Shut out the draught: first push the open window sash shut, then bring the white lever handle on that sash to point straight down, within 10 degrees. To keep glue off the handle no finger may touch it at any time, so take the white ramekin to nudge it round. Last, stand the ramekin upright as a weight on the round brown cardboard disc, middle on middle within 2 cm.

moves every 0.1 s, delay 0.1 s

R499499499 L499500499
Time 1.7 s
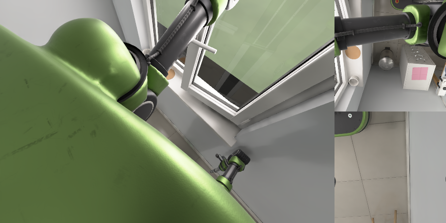C566 R600739251500600500576500565126t500425646i512574647m488574647e552652210 L499501319500600500424500435126t500575645i512426647m488426647e533525354 E550565

E498490
E493465
R500500500 E487433
E483410
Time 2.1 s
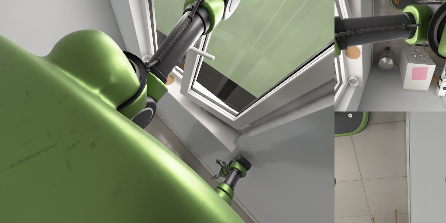C561 R600740251500600500575500566126t500425646i512574647m488574647e553653209 L498502317500600500425500434126t500575645i512426647m488426647e532526353 E549561

E482406
L499499498 E486425
hold
hold
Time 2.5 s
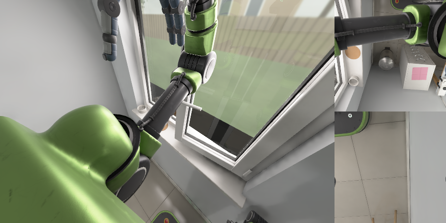C541 R599746252500600500570500571126t500425646i512574647m488574647e555659207 L492508311500600500430500428126t500575645i512426647m488426647e524531349 E545540

hold
hold
hold
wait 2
L492499502t500492500i500508500m500508500
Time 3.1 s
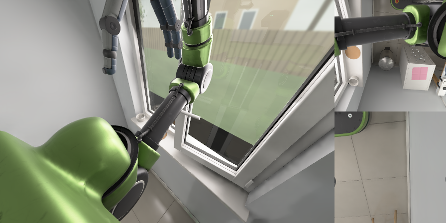C538 R599746252500600500569500572126t500425646i512574647m488574647e555660207 L492508310500600500431500428126t500575645i512426647m488426647e523532348 E545538

L484499505501501501500t500488500i500512500m500512500
L468498511501501504500t500489500i500511500m500511500
L455498517500502507500t500492502i500506501m500506501
L442500522499502510500t500498500i500502500m500502500
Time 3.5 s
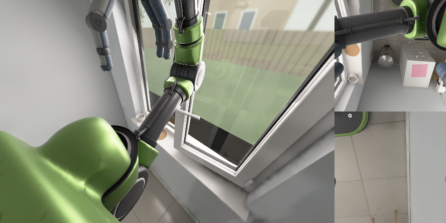C538 R599747253500600500569500572126t500425646i512574647m488574647e554660207 L485508313498600501430499429109t500564646i512438647m488438647e517532352 E545538

L436503525497502513500t500490501i500508501m500508501
L433508527495503517500t500477500i500518501m500518501
L434512529493504520500t500498500i500502500m500502500
L438517531492505522500t500509499i500494499m500494499
